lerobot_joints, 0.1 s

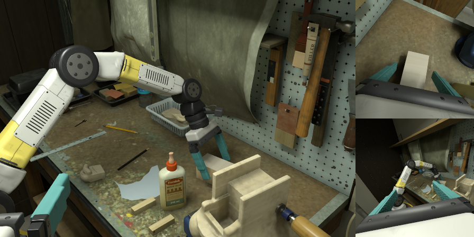R joints -68 -23 -68 100 44 96 89, 375 -113 495, -15 95 -27, 99 15 -1, 110. L joints 54 40 19 78 8 51 -80, 623 526 53, 37 -23 -90, -54 -84 -1, 110. Camera 597 -399 753, -9 87 -49, 100 8 -3
{"right_j1.pos": -68.5, "right_j2.pos": -23.1, "right_j3.pos": -68.3, "right_j4.pos": 99.6, "right_j5.pos": 43.9, "right_j6.pos": 96.4, "right_j7.pos": 88.6, "right_grip.pos": 100, "left_j1.pos": 54.3, "left_j2.pos": 40.0, "left_j3.pos": 19.0, "left_j4.pos": 77.5, "left_j5.pos": 7.7, "left_j6.pos": 50.8, "left_j7.pos": -79.9, "left_grip.pos": 100}

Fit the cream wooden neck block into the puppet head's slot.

{"right_j1.pos": -68.5, "right_j2.pos": -23.1, "right_j3.pos": -68.4, "right_j4.pos": 99.6, "right_j5.pos": 43.9, "right_j6.pos": 96.4, "right_j7.pos": 88.6, "right_grip.pos": 100, "left_j1.pos": 54.1, "left_j2.pos": 40.1, "left_j3.pos": 18.9, "left_j4.pos": 77.3, "left_j5.pos": 7.6, "left_j6.pos": 51.1, "left_j7.pos": -79.8, "left_grip.pos": 65}
